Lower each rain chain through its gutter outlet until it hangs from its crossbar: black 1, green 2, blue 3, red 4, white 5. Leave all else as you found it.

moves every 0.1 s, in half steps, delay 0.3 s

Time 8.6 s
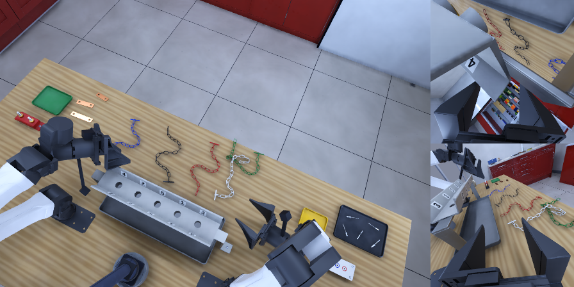C564 R528716298421523557560510579075 L438706339582545535444553564075

hold
R499500503503500498500 L498492497
R496500508510498493497 L492482491500502500500
R491496516519494482500 L485456489497500507500
R485490527534488467497 L478430486494498519500
R479480536546480454500 L478422507486490536500
R472470541557470445496 L477436545476474557500
R465462541560460439500 L469478582466458574500
R455456538561452437497 L455528608457446583500
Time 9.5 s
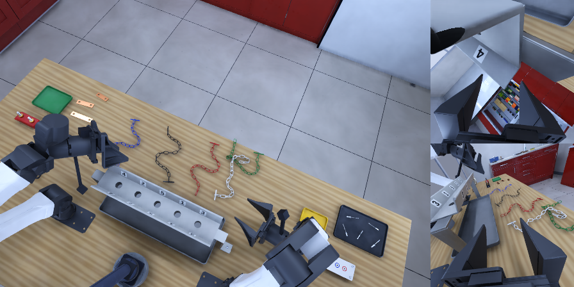C564 R526716300420525555557503582069 L437699338582544535444552564075

R446456534561444437500 L445580610456446581500
R437460528558438439497 L444618599456452574500
R430470528557434442500 L454632582461462560500
R427480531557432445497 L474622571470470545500
R422488534556432447500 L488596561481478530500
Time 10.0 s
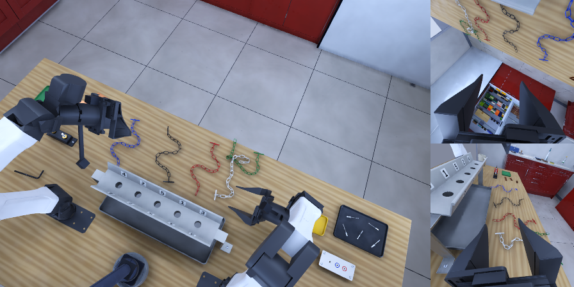C564 R519708307418535545529458586062 L437690355556573540419538545075

R423494540557430449497 L499570556492482517500
R426504543559430452500 L505544550
R429516548562430453496 L508524543507490500500
R433524548563430454500
R440528551566430455497
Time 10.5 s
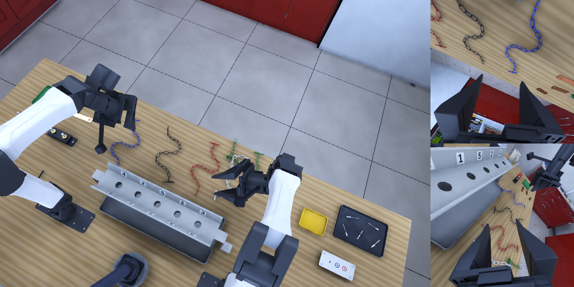C564 R504701314416549525478428566053 L432712367525592529405519523075

R447532550567428457500
R453536549566428458497
R462542548566426458500
R470546545564424459497 L502502506
R475548541564422459500
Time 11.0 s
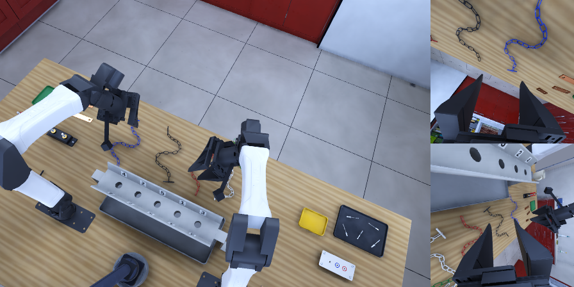C564 R489702323422562511440422519046 L433715372524592532404518520075

R477550537562418460497
R479552533561416461500
R478554532559414462496
R477560530556412462500
R475564527555410463497
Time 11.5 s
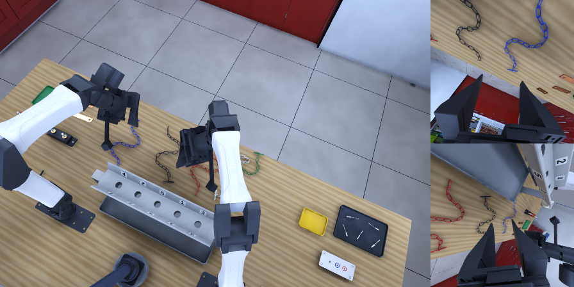C564 R479708332433574505430440461037 L433715372524592532404518520075

R474574522554408466500
R471580517552408470497
R467586508548414475500
R464586500544422480500
R466578496539436486500
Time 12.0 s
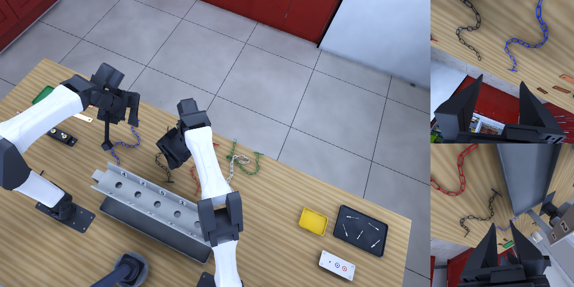C564 R472718335447585500453471416030 L433715372524592532404518520075

R469560497533452492500
R473542504527468496500
R481526511522480500500
R487512516
hold
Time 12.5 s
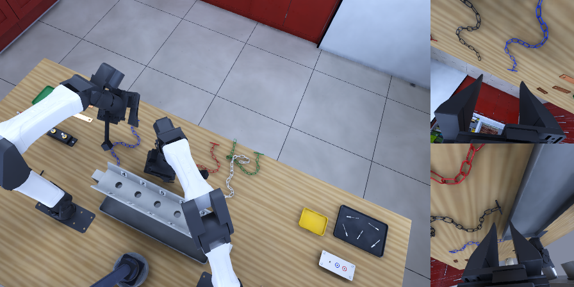C564 R465733330459591495493491401027 L433715372524592532404518520075

hold
hold
R498500508
R493510505503500498500
R489522502502500499500
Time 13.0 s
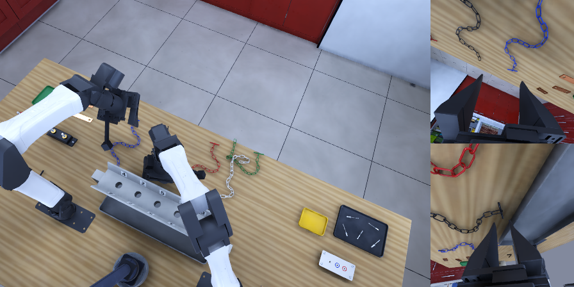C564 R463737331459591498501498400027 L433715372524592532404518520075

R487532502
R488540503
R492534506
R496526508502504499488
hold
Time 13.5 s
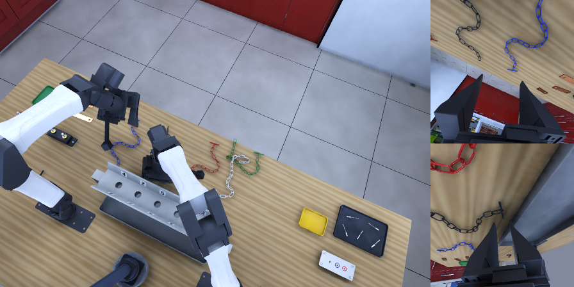C564 R462739331459591498502499400027 L433715372524592532404518520075

R499512506
R499508503502502499500
hold
R499506503502502499485
hold
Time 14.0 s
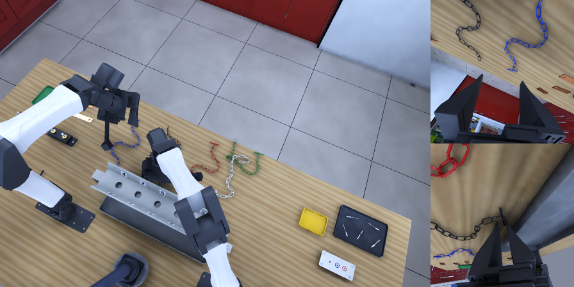C564 R461743331459591498501498400015 L433715372524592532404518520075

hold
hold
R503498501499504498500
R505486507499506498500
R508460516499512498500
R512434525499520498500
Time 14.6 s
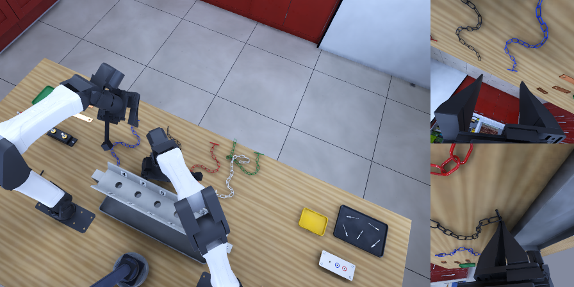C564 R460743332459591500501500400003 L433715372524592532404518520075

R516406530499528498500
R521384534500538500500
R524362528501546502500
R523346520505554507500
R519334514510560515500
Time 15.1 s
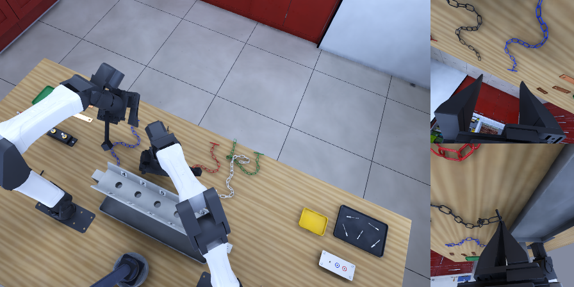C564 R460735337457590505495503400003 L433715372524592532404518520075

R514328510515564521500
R506326505520566533500
R501324502524566539500
R500320493528564549500
R497314485533562555500
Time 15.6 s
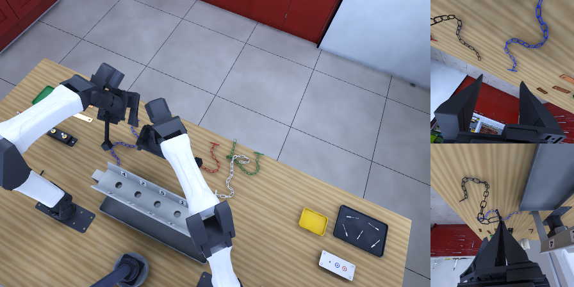C564 R462706344454585525467510406003 L433715372524592532404518520075

R499310477533556562500
R496308466532550565500
R497304463530546569500
R498302458528540573500
R502302457526536577500
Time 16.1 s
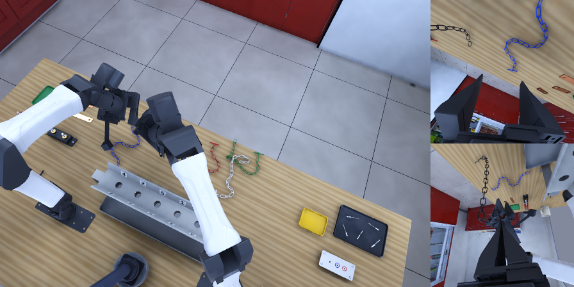C564 R463673340448565555435512425003 L433715372524592532404518520075

R508300456524530578500
R512302451524526581500
R515308444522520579500
R519328429519514577500
R523348417514508570500
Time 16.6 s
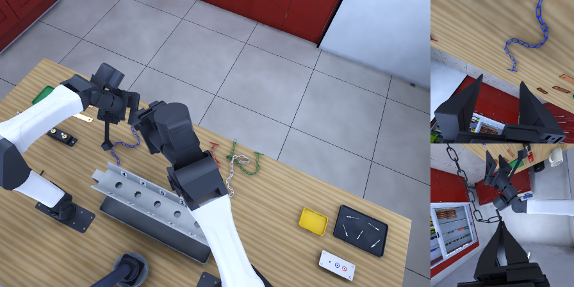C564 R464636330443528577418491443003 L433715372524592532404518520075

R525378405508502562500
R526408403503498554500
R522442405497494541500
R521466410491492530500
R517480418490490521500
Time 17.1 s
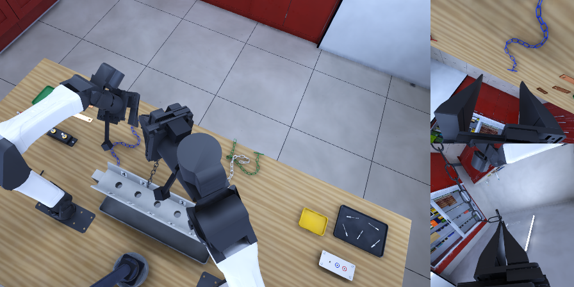C564 R468610318443498582423467446003 L433715372524592532404518520075

R514494421490488514500
R510506426490486507500
R505512433492484503500
R503512447493486500500
R500512461
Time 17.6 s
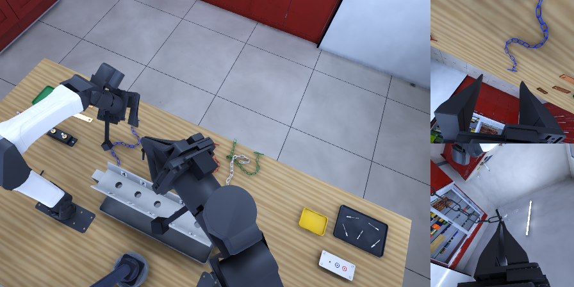C564 R473601301441487580433453443003 L433715372524592532404518520075

hold
R497508485494494499500
R499506491
hold
hold
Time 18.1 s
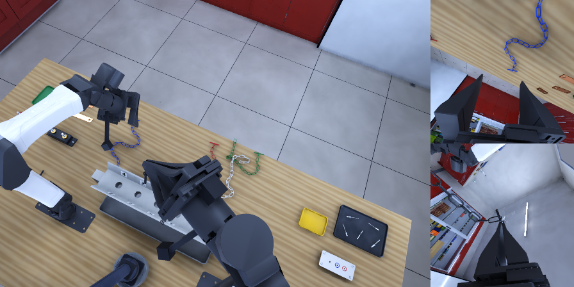C564 R474602292436488576437451440003 L433715372524592532404518520075

hold
hold
hold
hold
hold
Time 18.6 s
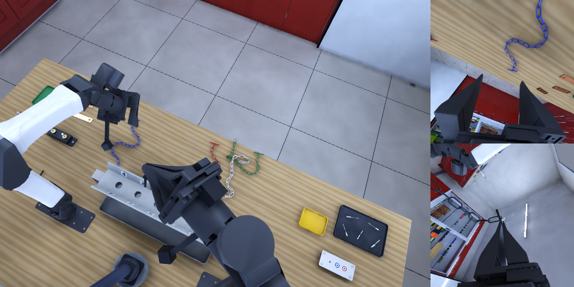C564 R474602291436489576437451440003 L433715372524592532404518520075

hold
hold
hold
hold
hold
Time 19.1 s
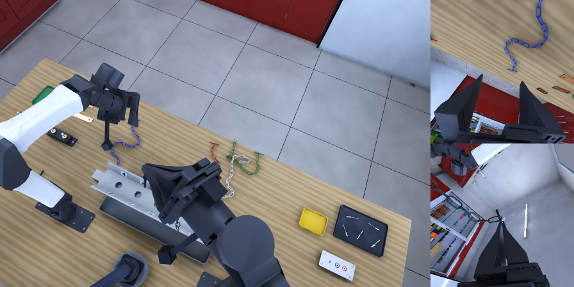C564 R474602291436489576437451440003 L433715372524592532404518520075

hold
hold
hold
hold
hold
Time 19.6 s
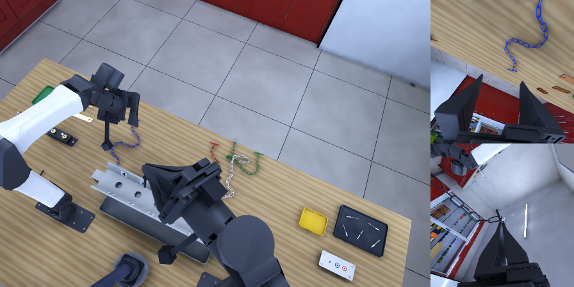C564 R474602291436489576437451440003 L433715372524592532404518520075

hold
hold
hold
hold
hold
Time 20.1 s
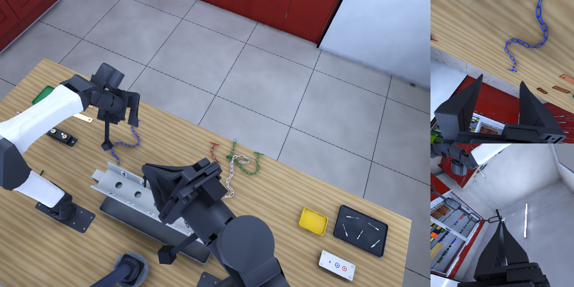C564 R474602291436489576437451440003 L433715372524592532404518520075

hold
hold
hold
hold
hold
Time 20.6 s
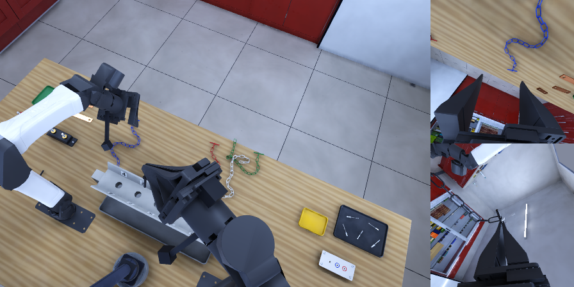C564 R474602291436489576437451440003 L433715372524592532404518520075

hold
hold
hold
hold
hold
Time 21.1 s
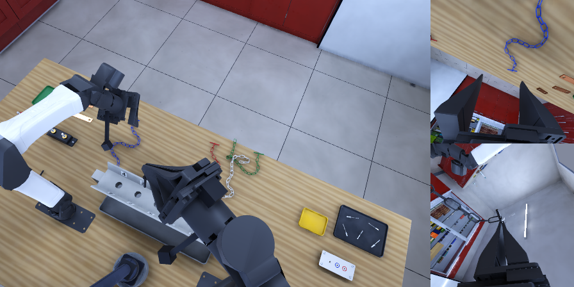C564 R474602291436489576437451440003 L433715372524592532404518520075

hold
hold
hold
hold
hold
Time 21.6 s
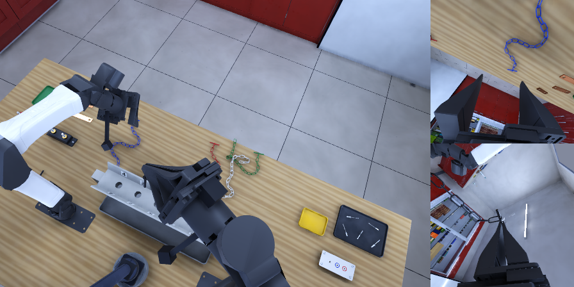C564 R474602291436489576437451440003 L433715372524592532404518520075

hold
hold
hold
hold
hold
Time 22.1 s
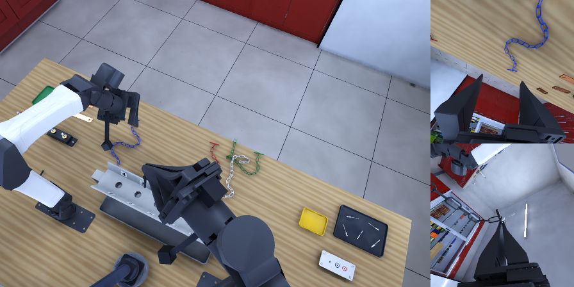C564 R474602291436489576437451440003 L433715372524592532404518520075

hold
hold
hold
hold
hold
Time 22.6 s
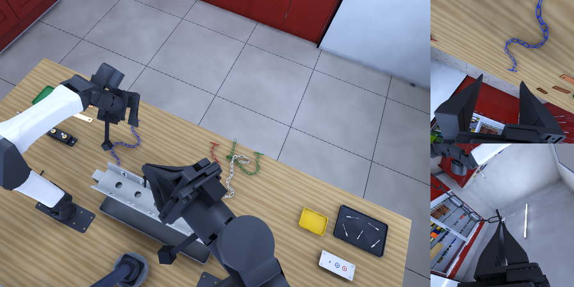C564 R474602291436489576437451440003 L433715372524592532404518520075

hold
hold
hold
hold
hold
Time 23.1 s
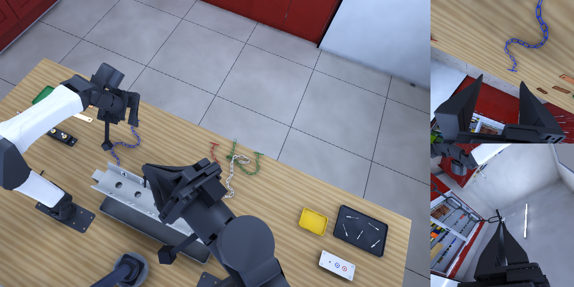C564 R474602291436489576437451440003 L433715372524592532404518520075

hold
hold
hold
hold
hold
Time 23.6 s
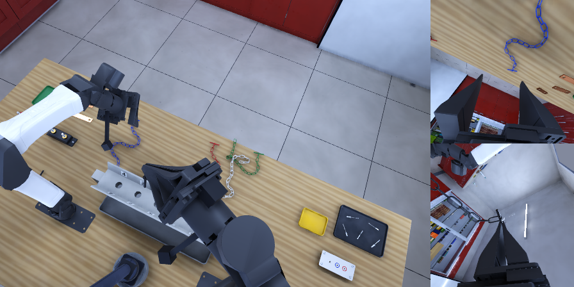C564 R474602291436489576437451440003 L433715372524592532404518520075

hold
hold
hold
hold
hold
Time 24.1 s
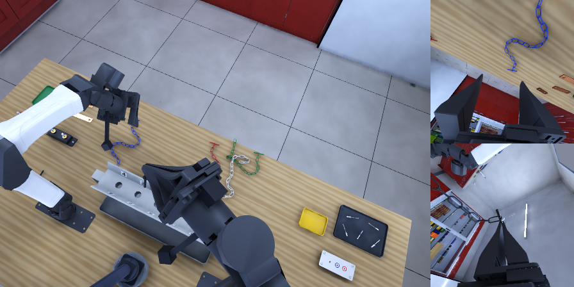C564 R474602291436489576437451440003 L433715372524592532404518520075

hold
hold
R498510501498500501500
R499520503
R502526506
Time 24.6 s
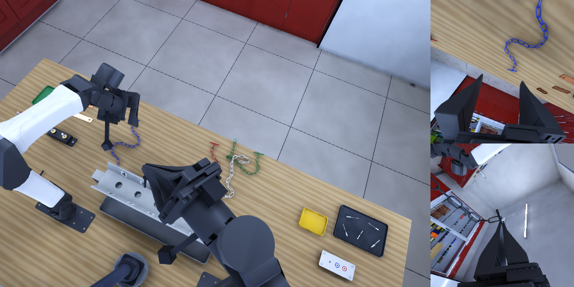C564 R474602291436489576437451440003 L433715372524592532404518520075

R503524508502502503500
R502518506
R498516504
R498514504506500505500
R499514503
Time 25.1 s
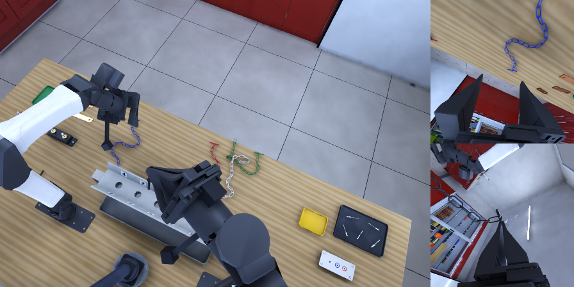C564 R475609292437493577435450442003 L433715372524592532404518520075

R501514504
R501514504506500505500
R499506503
hold
hold
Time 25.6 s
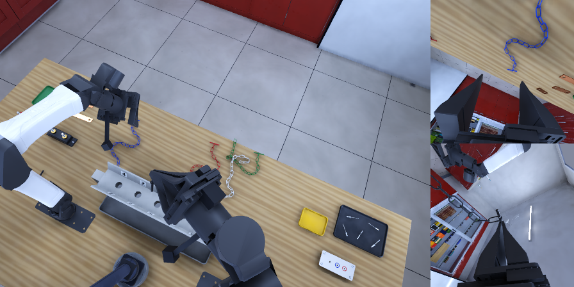C564 R475615293438493578435450443003 L433715372524592532404518520075

R496486498505498504500
hold
hold
hold
R499490498
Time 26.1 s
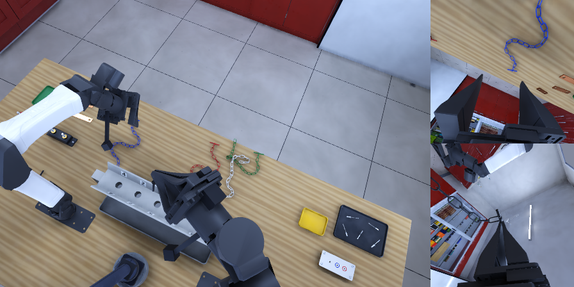C564 R475616293438491578435450442003 L433715372524592532404518520075

hold
hold
R496490498
R495490496504498502500
R494490495
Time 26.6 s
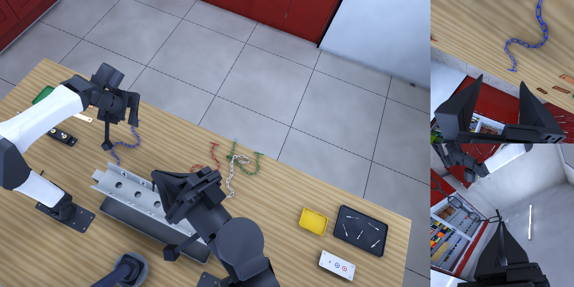C564 R475616293438491578435450442003 L433715372524592532404518520075

R495492496504498502500
hold
R499494498
R499496498
R499498498504500502500
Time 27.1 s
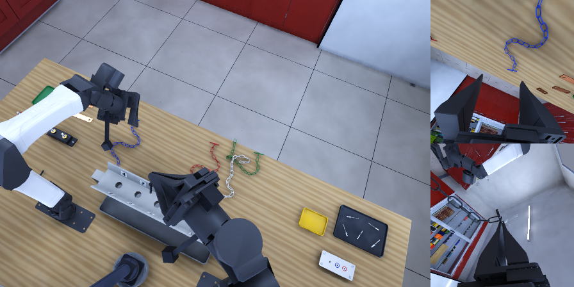C564 R474616292436491576436450441003 L433715372524592532404518520075

R500506500
R499518503
R499536503
R499550503
R501562504
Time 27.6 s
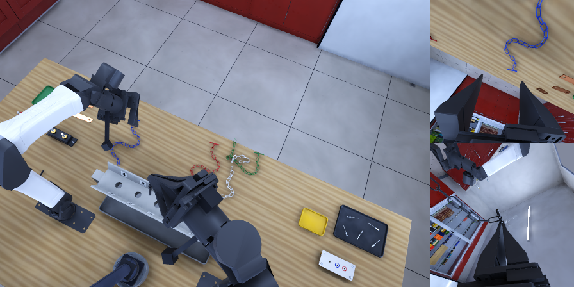C564 R473618292436491576437450441003 L433715372524592532404518520075

R501570504505500504500
R502580506493502505500
R500590507477502506500
R496606512460502505500
R494628516443506505500
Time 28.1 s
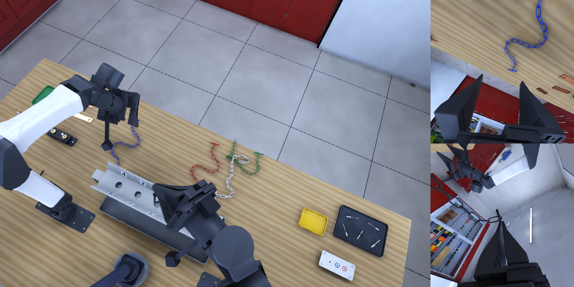C564 R474632293436494577436449443003 L433715372524592532404518520075

R494646519430508504500
R494658519421512501500
R498662518418516500500
R500662517418520497500
R503652512426522497500
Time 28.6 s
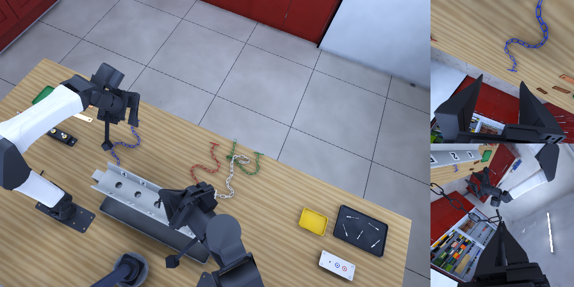C564 R473653296439513578434436459003 L433715372524592532404518520075

R506634508436522495500
R506608505449520496500
R506586505462518497500
R506558505474514498500
R505538504484510498500
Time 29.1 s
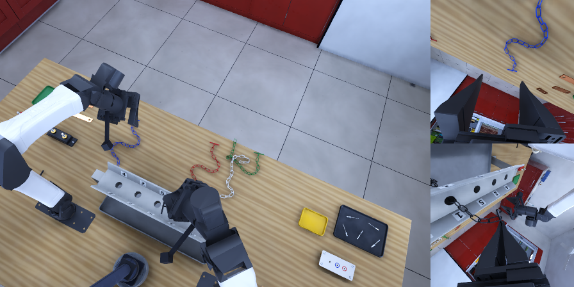C564 R473682300448550569430429499003 L433715372524592532404518520075

hold
hold
hold
hold
hold
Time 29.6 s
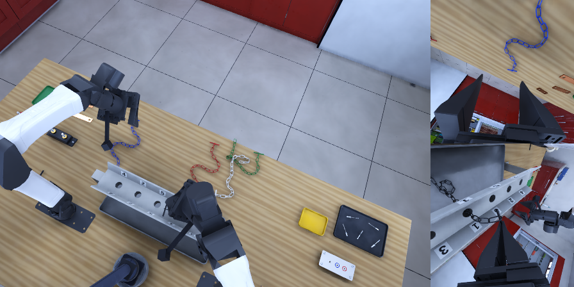C564 R473689300451558565429430509003 L433715372524592532404518520075

hold
hold
hold
hold
hold
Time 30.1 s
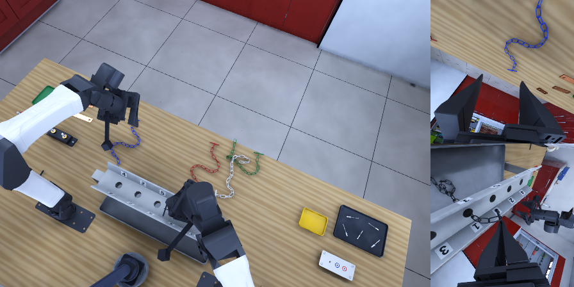C564 R473689300451558566429430510003 L433715372524592532404518520075

hold
hold
hold
hold
R501514502499504503500
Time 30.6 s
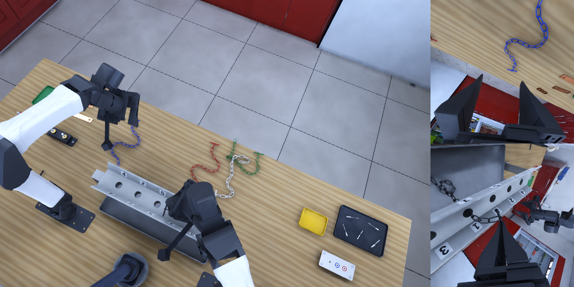C564 R473689300451558566429430510003 L433715372524592532404518520075

R501524504502506503500
R501532509505508504500
R503530512
R505522514508506504500
R502514511508500504500
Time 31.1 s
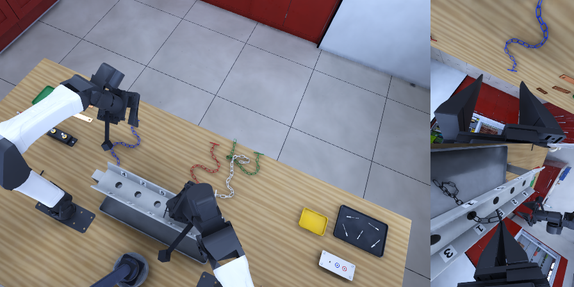C564 R473693299452559565429430511003 L433715372524592532404518520075

R501504509
hold
hold
hold
hold
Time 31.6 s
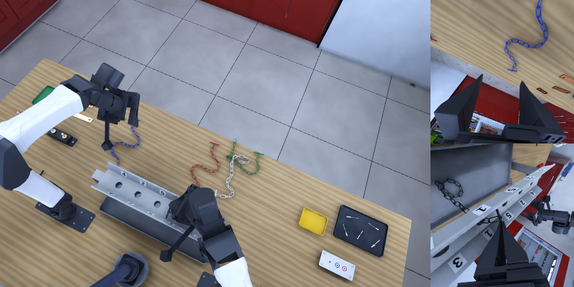C564 R475698300453558567430429512003 L433715372524592532404518520075

R501500502
R507506500504498502514
R509510499
R508508497
hold
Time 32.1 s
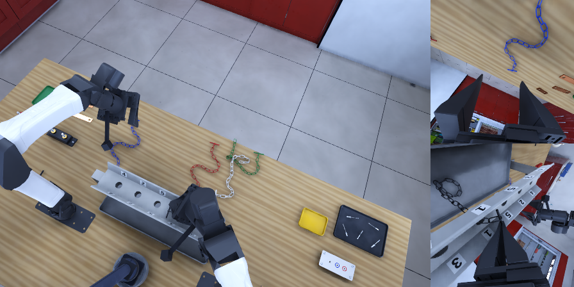C564 R475698300453557567431429511003 L433715372524592532404518520075

hold
R503488493503496501500
R510476490501498502500
R530452494496508498500
R552434501488522496511
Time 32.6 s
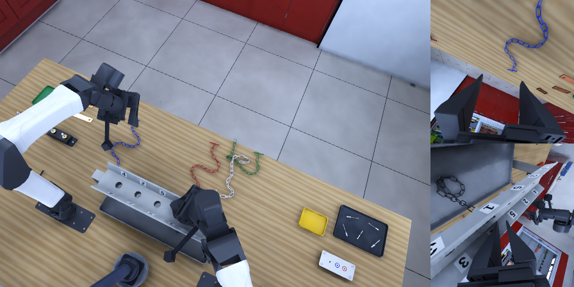C564 R476700300453557568431429511017 L433715372524592532404518520075

R577438528474542494500
R599458553460562491500
R619490579450580491500
R634512593447588493500
R641532600448592494500
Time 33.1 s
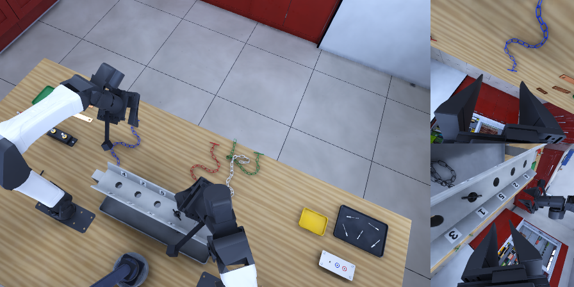C564 R483687304460556573433428518028 L433715372524592532404518520075

R645542602450592498500
R644550601456588499500
R641552597460586501500
R639556594464582500500
R637558591467578501500
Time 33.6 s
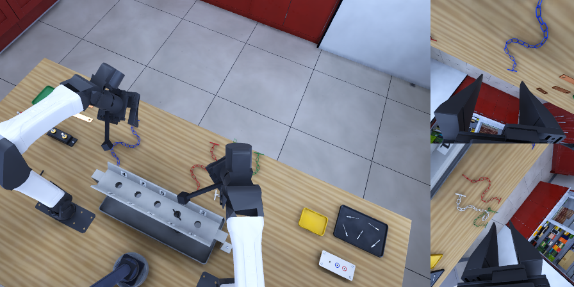C564 R506687325497576565453442566028 L433715372524592532404518520075

R634570583467574501500
R628582575465570502500
R619596564462566501500
R609610557461560503500
R595626544459552504500
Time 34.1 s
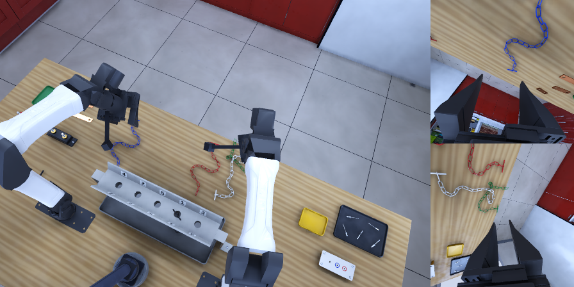C564 R531697345522587544490457590028 L433715372524592532404518520075

R582638529457544505500
R567636513460536505500
R552624501463528503500
R536600492471520503500
R521578488477514501500
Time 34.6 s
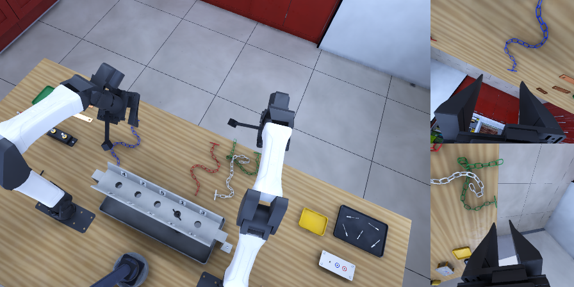C564 R552721360529594515522478595028 L433715372524592532404518520075

R513552487484508501500
R507532488488506501500
R504518492
hold
hold
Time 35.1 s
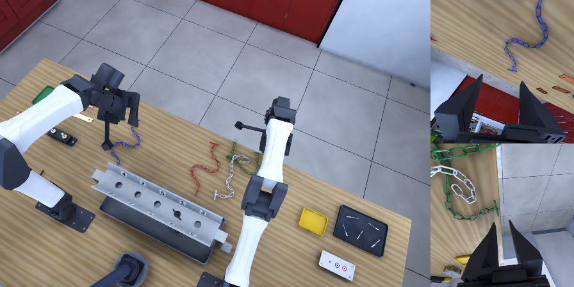C564 R556735360528596500530491595028 L433715372524592532404518520075

hold
R509514496501502497500
R512524497502500496500
R514534495
R516532506
R515528511
